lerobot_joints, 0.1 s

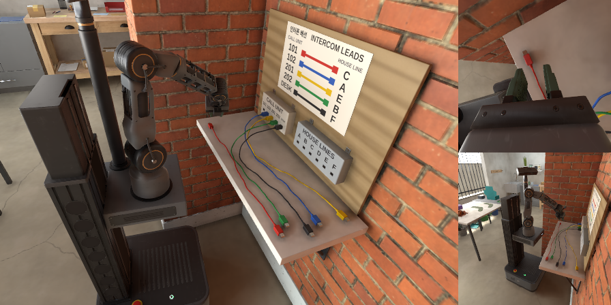R joints -24 -3 128 45 43 -87, 367 239 106, 10 58 -81, 99 -15 1, 32. Torso joints 399. Base. Camera 116 -806 679, 24 77 -59, 96 -26 5
{"j1.pos": -24.4, "j2.pos": -3.4, "j3.pos": 127.6, "j4.pos": 44.7, "j5.pos": 43.2, "j6.pos": -87.0, "grip.pos": 34, "t1.pos": 399.0, "forward.pos": 0.0, "left.pos": 0.0, "turn_left.pos": 0.0}

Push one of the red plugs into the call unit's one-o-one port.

{"j1.pos": -25.2, "j2.pos": 1.6, "j3.pos": 126.9, "j4.pos": 46.4, "j5.pos": 46.1, "j6.pos": -98.1, "grip.pos": 34, "t1.pos": 399.0, "forward.pos": -0.1, "left.pos": 0.0, "turn_left.pos": 0.0}
